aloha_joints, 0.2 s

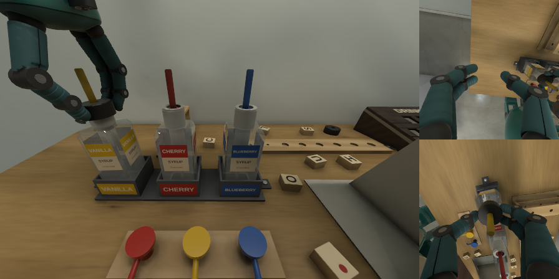R joints 134 15 -94 84 112 -72 101, 389 162 161, 3 0 -100, 99 -17 3, 32, tips 0 -25 145, 12 26 147, -12 24 146. L joints 111 98 -75 109 -72 94 -48, 440 367 259, 0 0 -100, 8 -100 0, 40, tips 0 29 145, 12 -28 147, -12 -28 146. Torso joints 421. Base. Head 0 30. Camera 192 0 217, 87 0 -50, 0 -100 0
[1.937, 1.710, -1.315, 1.901, -1.256, 1.649, -0.845, 0.32, 0.000, 0.029, 0.145, 0.012, -0.028, 0.147, -0.012, -0.028, 0.146, 2.345, 0.256, -1.642, 1.458, 1.955, -1.256, 1.766, 0.26, 0.000, -0.025, 0.145, 0.012, 0.026, 0.147, -0.012, 0.024, 0.146, 0.421, 0.000, 0.000, 0.000, 0.000, 0.519]

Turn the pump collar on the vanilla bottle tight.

[1.936, 1.709, -1.316, 1.900, -1.256, 1.648, -0.846, 0.32, 0.000, 0.029, 0.145, 0.012, -0.028, 0.147, -0.012, -0.029, 0.146, 2.371, 0.243, -1.681, 1.437, 2.009, -1.237, 2.190, 0.14, 0.000, -0.002, 0.137, 0.012, 0.007, 0.141, -0.012, 0.008, 0.141, 0.421, 0.000, 0.000, 0.000, -0.002, 0.519]
